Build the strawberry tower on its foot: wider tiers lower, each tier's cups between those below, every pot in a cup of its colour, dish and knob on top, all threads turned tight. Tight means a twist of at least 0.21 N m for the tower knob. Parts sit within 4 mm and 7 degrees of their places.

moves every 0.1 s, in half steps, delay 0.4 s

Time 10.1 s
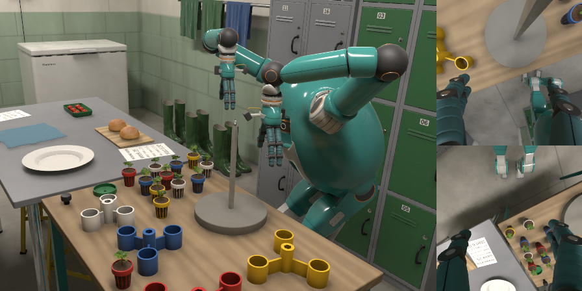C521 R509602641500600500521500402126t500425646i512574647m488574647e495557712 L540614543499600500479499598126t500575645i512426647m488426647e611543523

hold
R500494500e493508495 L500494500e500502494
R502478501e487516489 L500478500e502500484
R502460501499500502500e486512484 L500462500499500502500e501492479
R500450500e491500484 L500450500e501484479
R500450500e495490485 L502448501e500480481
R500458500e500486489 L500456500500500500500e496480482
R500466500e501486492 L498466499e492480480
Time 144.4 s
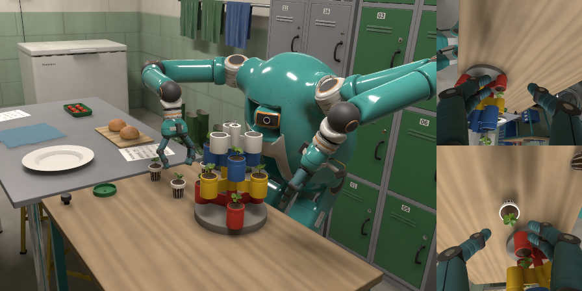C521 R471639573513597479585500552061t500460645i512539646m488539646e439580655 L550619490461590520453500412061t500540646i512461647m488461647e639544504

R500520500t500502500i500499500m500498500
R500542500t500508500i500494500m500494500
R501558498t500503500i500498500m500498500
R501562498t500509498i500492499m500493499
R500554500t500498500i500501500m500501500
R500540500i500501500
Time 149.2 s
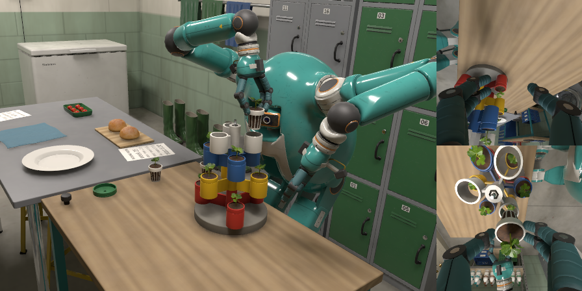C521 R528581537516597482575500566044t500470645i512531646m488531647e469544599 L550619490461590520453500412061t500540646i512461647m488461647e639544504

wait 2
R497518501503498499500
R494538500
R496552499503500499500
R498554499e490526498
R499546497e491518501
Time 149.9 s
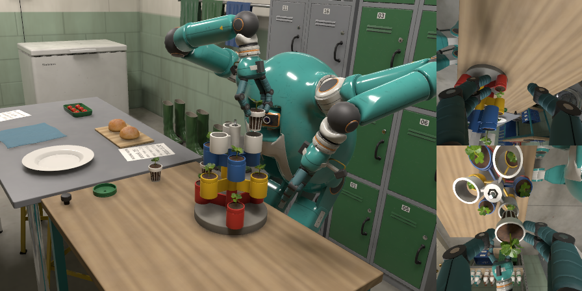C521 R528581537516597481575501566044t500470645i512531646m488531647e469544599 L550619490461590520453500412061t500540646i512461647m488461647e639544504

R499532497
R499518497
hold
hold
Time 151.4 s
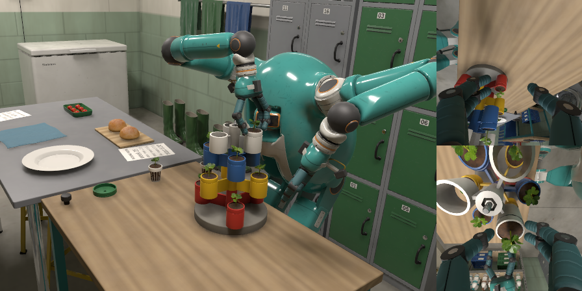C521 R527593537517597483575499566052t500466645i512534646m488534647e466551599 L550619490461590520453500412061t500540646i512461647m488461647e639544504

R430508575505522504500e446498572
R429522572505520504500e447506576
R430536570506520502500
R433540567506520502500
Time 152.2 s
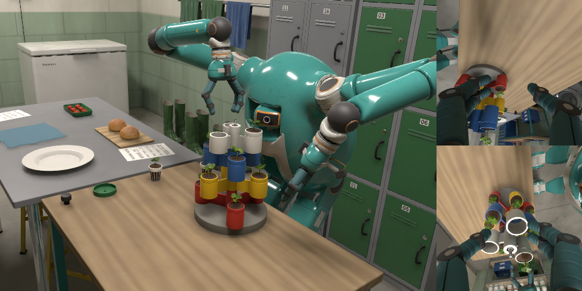C521 R505589562508598485590499543061t500461645i512538646m488539647e451546621 L550619490461590521453500412061t500540646i512461647m488461647e639544504

R433554556506520502500e481526582
R433556556508520503500e487526578
R432558552506522502500e494522576
R433560550506522502500e496524575
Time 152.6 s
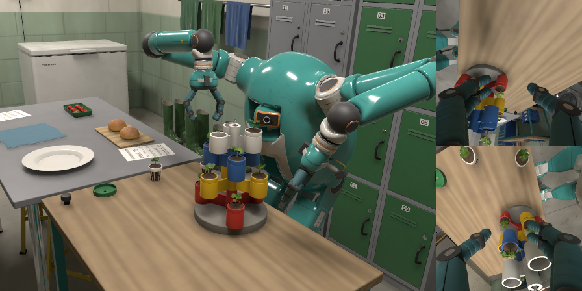C521 R490600575504599488596500529061t500461645i512538646m488539647e444552639 L550619490461590520453500412061t500540646i512461647m488461647e639544504

R431560549506520502500
R432564548506520500500
R431562545506520500500
R431564543506520500500
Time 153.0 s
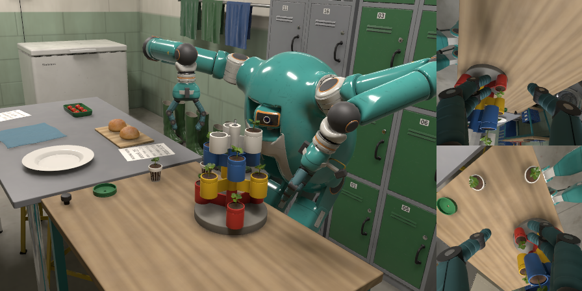C521 R475612588502600492599500513061t500461645i512538646m488539647e440558656 L550619490461590520453500412061t500540646i512461647m488461647e639544504

R436562536506518502500
R442556530506518502500
R455544520504514501500
R468530512502510501500
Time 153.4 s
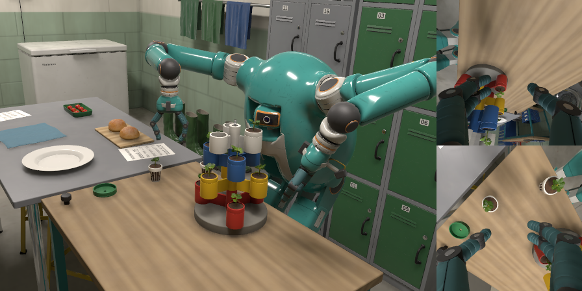C521 R460626598501600496600499498061t500461645i512538646m488539647e441563671 L550619490461590520453500412061t500540646i512461647m488461647e639544504

R483516505
R496506501
hold
R500500500
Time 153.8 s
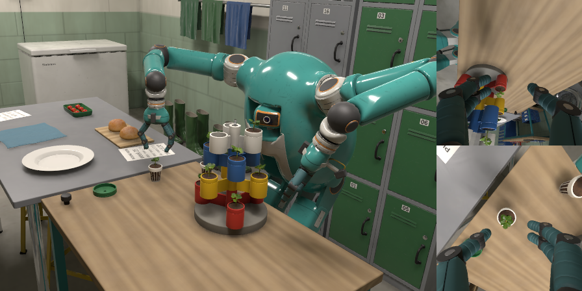C521 R448637604500600500599500486061t500461645i512538646m488539647e442568677 L550619490461590520453500412061t500540646i512461647m488461647e639544504

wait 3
R500520500t500502500i500499500m500499500
R500544500t500505500i500496500m500496500
R502560501t500501500i500499500m500499500e496520494
R500562500t500504500i500496500m500496500
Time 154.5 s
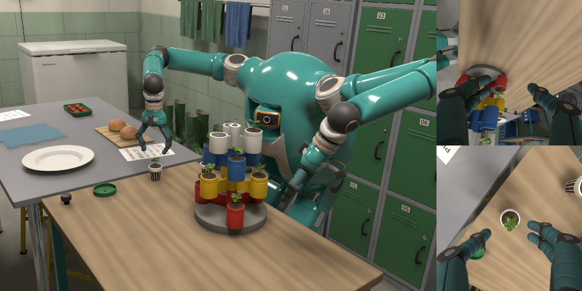C521 R447639604500600500599500485061t500461645i512538646m488539647e442568677 L550619490461590520453500412061t500540646i512461647m488461647e639544504

R500554500t500499500i500499500m500499500
R500538500
R500522500i500501500
hold
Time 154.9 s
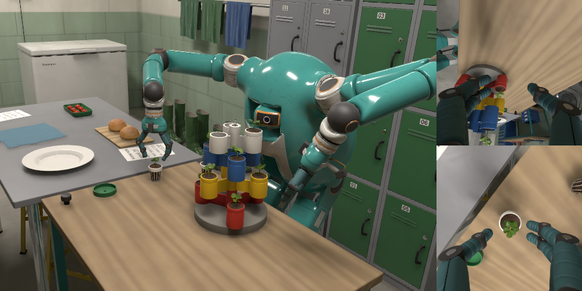C521 R447649604500600500599500485056t500463645i512536646m488537647e441573676 L550620490461590520453500412061t500540646i512461647m488461647e639545504

R500500500
hold
Rt500504500i500496500m500496500
Rt500505500i500495500m500495500
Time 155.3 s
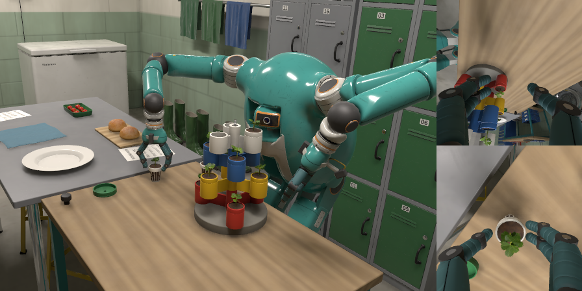C521 R447656604500600500599500485056t500463645i512535646m488536647e441576675 L550619490461590520453500412061t500540646i512461647m488461647e639544505

Rm500495500
Rt500505500i500495500m500495500
Rt500505500i500495500m500494500
Rt500499500i500499500m500499500
Rt500503499i500498499m500497499
Rt500507499i500496499m500495499
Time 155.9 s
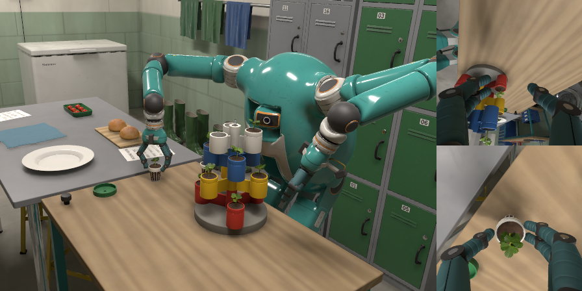C521 R447656604500600500599500485048t500467645i512532646m488532647e441576675 L550619490461590520453500412061t500540646i512461647m488461647e639544504

R500498500t500510498i500494499m500493498
R501482498
R504460495t500509498i500493499m500492498
R512440483500502500500
R522426470500504500500
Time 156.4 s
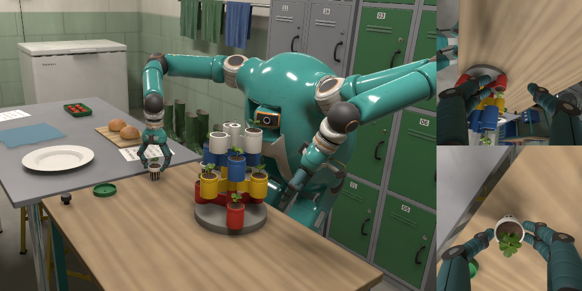C521 R447656604500600500599500485045t500468645i512530646m488530647e441576675 L550619490461590520453500412061t500540646i512461647m488461647e639544504

R530418458503504499500
R535414451501504498500e494468447
R539412446500504500500e495464443
R539414444500504500500e496466439
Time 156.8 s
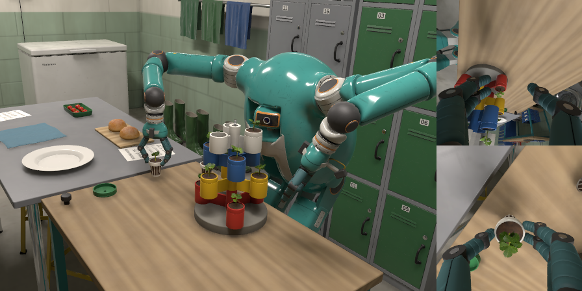C521 R448648603500600499599500485044t500469645i512530646m488529646e441573675 L550619490461590520453500412061t500540646i512461647m488461647e639544504

R541418445500506500500
R544420444
R545418440500504500500
R547424440501504498500
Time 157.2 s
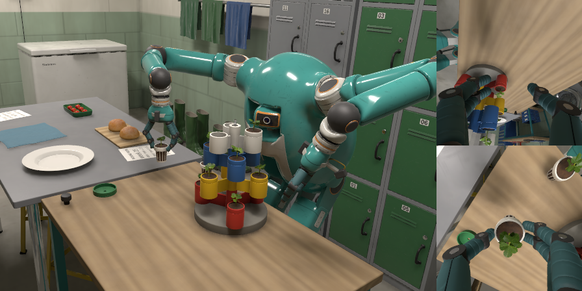C521 R455629592500600500598500481044t500469645i512529646m488529646e440566665 L550619490461590520453500412061t500540646i512461647m488461647e639544504

R548426439501504498500
R548428437500504500500
R552430434500504500500e530458422
R554434432500506500500e537456422
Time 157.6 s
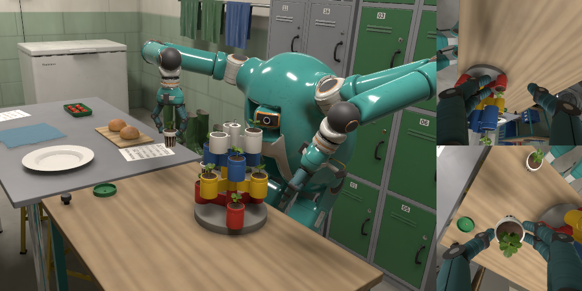C521 R465611580499600500598501478044t500469645i512529646m488529646e440559649 L550619490461590520453500412061t500540646i512461647m488461647e639544505

R557438431e545458423
R559444430500504500500e552462421
R563452427500504500500e556472420
R565460426498504499500e561474424
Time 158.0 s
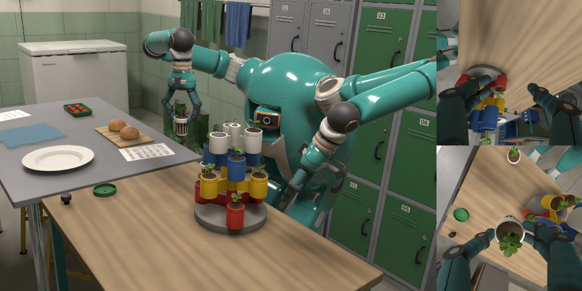C521 R475595566500600500597500475044t500469645i512529646m488529646e446551632 L550619490461590520453500412061t500540646i512461647m488461647e639544504

R564470428498504499500
R560492434500504500500
R546506449
R531512467498502499500
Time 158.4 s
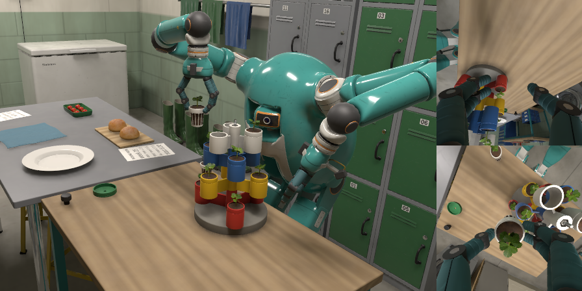C521 R488583550500600501596501471044t500469645i512529646m488529646e457543614 L550620490461590521453500412061t500540646i512461647m488461647e639545504

R514510484
R504504495
hold
hold
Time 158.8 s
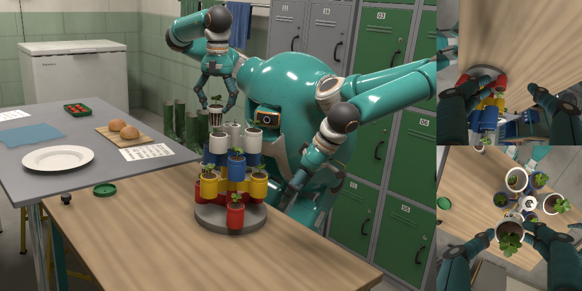C521 R501580536500600501595500469044t500469645i512529646m488529646e470540600 L550619490461590520453500412061t500540646i512461647m488461647e639544504

hold
R500518500501500503500
R498538499
R498552499501500503500e490520498
R498554499e490520498
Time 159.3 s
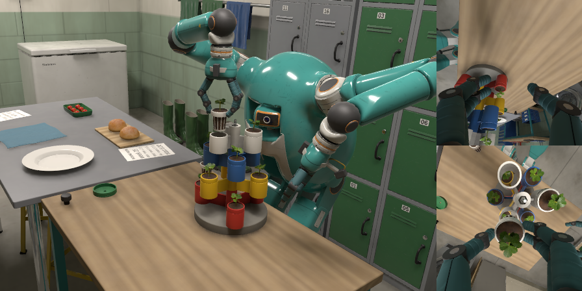C521 R503581534500600500595500468044t500469645i512529646m488529646e472541598 L550619490461590520453500412061t500540646i512461647m488461647e639544504

R499546502e491520497
R499532502e491514501
R499514502
R499506502
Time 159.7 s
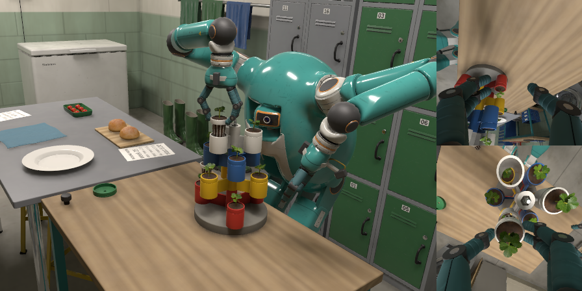C521 R503590533498600501595502468044t500469645i512529646m488529646e470545598 L550619490461590520453500412061t500540646i512461647m488461647e639544504

hold
hold
Rt500507498i500495499m500495499
Rt500502500i500498500m500498500
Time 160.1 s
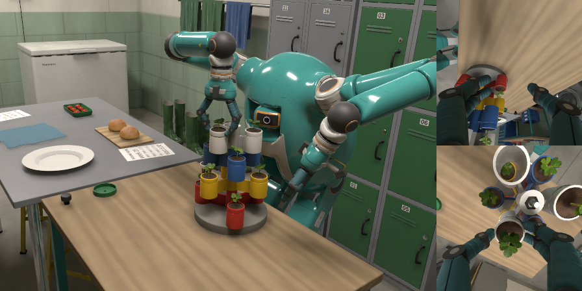C521 R503596534498600501595502468044t500469645i512529646m488529646e468547598 L550619490461590520453500412061t500540646i512461647m488461647e639544504

Rt500499500i500501500m500501500
R500496500t500498500i500502500m500502500
R500480500t500497500i500504500m500503500
R500462500500494500500t500496500i500504500m500504500
R498444506496482501500t500494500i500507500m500507500
R494434517493472502500
R482444543490464503500
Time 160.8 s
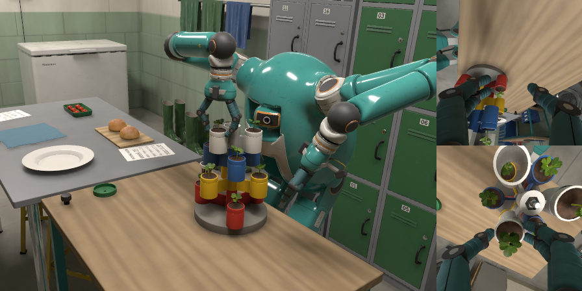C521 R502596534498600501595502468047t500467645i512531647m488531647e468547598 L550619490461590520453500412061t500540646i512461647m488461647e639544504

R472466564489460500500m500502500
R468498576487460500500e433508578
R471524581490460498500e434520582
R478540579490458498500
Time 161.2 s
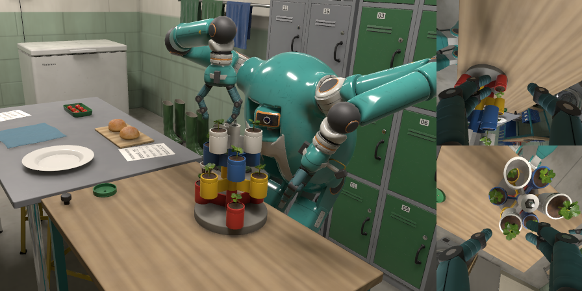C521 R501583537498600497599502483060t500461645i512538647m488537647e466541603 L550619490461590520453500412061t500540646i512461647m488461647e639544504

R481550576490458498500
R482554574491460497500
R485556571491460495500
R487560570491460495500
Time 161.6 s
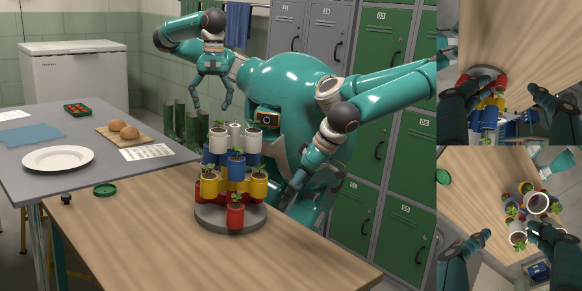C521 R496583551500599488599502510061t500460645i512538647m488538647e455543617 L550619490461590521453500412061t500540646i512461647m488461647e639544504

R488562568491460495500
R491560567492460493500e481546593
R493560568492460493500
R494564568493458491500
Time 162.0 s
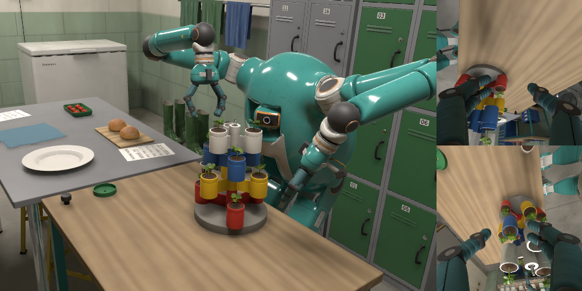C521 R492594567507598481591502540061t500460645i512538647m488538647e444555635 L550619490461590520453500412061t500540646i512461647m488461647e639544504

R497564567495458492500
R498564565495460492500
R500564564495460492500
R502564565495458490500
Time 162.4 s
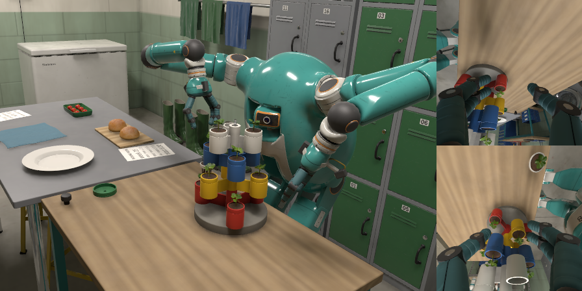C521 R491608582517596478575501566061t500460645i512538647m488538647e439566655 L550619490461590520453500412061t500540646i512461647m488461647e639544504

R503564563495458490500
R505560557497462490500e518510551
R507554551499466491500
R506544543498472493500
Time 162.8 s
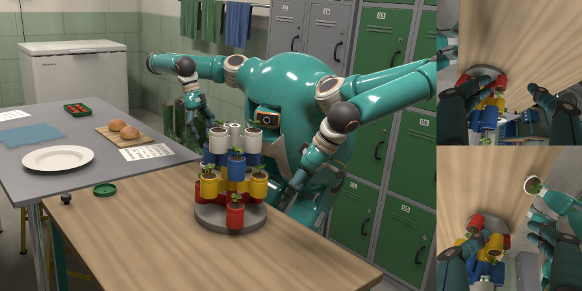C521 R491622597530593481551501586061t500460645i512538647m488538647e441574675 L550619490461590521453500412061t500540646i512461647m488461647e639544504

R504530529499480496500
R503516516501490498500
R501506504500496500500
hold
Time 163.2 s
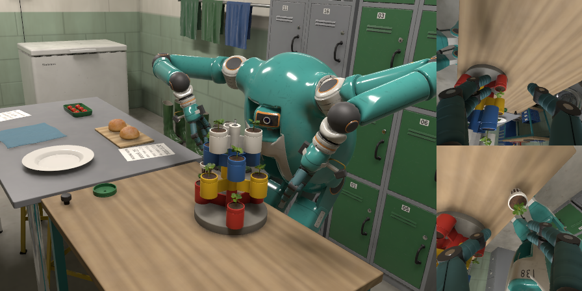C521 R492635610542590489525500597061t500460645i512538647m488538647e445578687 L550619490461590520453500412061t500540646i512461647m488461647e639544504

hold
hold
R502520501t500502500i500498500m500498500
R501544503t500506500i500496500m500496500
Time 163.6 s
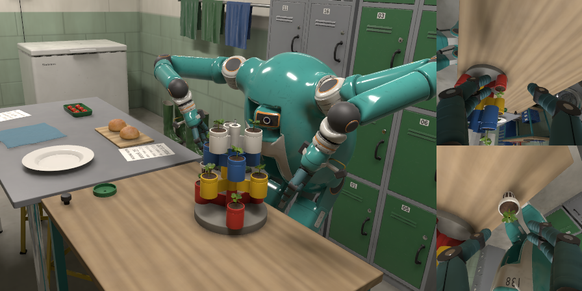C521 R493639614545589493515500599061t500460645i512538647m488538647e446579689 L550619490461590520453500412061t500540646i512461647m488461647e639544504

R499560502t500502500i500499500m500499500
R499564502t500505499i500496499m500496499
R500556500t500499500i500499500m500499500
R500542500i500500501
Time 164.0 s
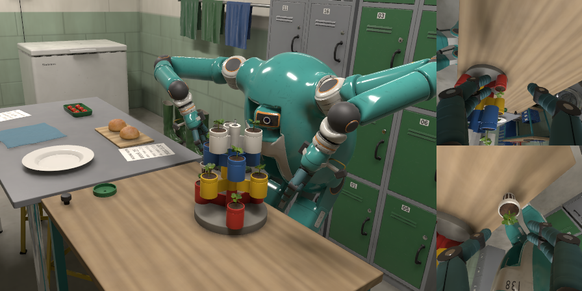C521 R493642614545589493515500599060t500461645i512538647m488538647e446580689 L550619490461590520453500412061t500540646i512461647m488461647e639544504

R500522500i500501500m500501500
Ri500501500m500501500
hold
hold
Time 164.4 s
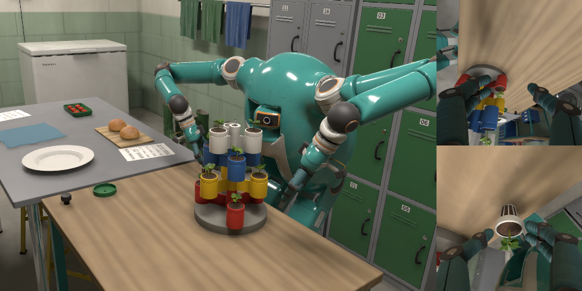C521 R493654615545589493515500599053t500465645i512535646m488535646e446588689 L550619490461590520453500412061t500540646i512461647m488461647e639544504

Rt500505500i500495500m500495500
hold
Rt500505500i500495500m500495500
Rt500505500i500495500m500495500
Rt500501500i500495500m500499500
Rt500502500i500499500m500498500
